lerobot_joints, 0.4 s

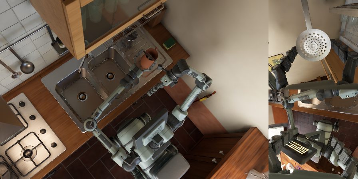R joints 160 45 -100 82 -21 108 -114, 324 -145 413, 1 48 -88, -6 -87 -48, 116. L joints 99 9 -83 91 -43 -6 -36, 526 -317 304, 18 -96 22, 98 17 -3, 103. Torso joints 281. Camera 310 290 1548, 8 -29 -95, -64 -75 18
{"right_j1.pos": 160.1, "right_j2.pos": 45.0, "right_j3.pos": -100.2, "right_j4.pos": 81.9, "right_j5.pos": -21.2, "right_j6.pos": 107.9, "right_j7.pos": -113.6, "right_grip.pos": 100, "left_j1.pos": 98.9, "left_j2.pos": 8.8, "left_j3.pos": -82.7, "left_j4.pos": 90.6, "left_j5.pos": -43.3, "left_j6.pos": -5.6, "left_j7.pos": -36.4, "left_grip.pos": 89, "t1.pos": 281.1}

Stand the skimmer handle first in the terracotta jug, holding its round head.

{"right_j1.pos": 160.1, "right_j2.pos": 45.0, "right_j3.pos": -100.2, "right_j4.pos": 81.9, "right_j5.pos": -21.2, "right_j6.pos": 107.9, "right_j7.pos": -113.6, "right_grip.pos": 100, "left_j1.pos": 99.0, "left_j2.pos": 8.7, "left_j3.pos": -82.8, "left_j4.pos": 90.5, "left_j5.pos": -43.2, "left_j6.pos": -5.4, "left_j7.pos": -36.3, "left_grip.pos": 100, "t1.pos": 281.1}
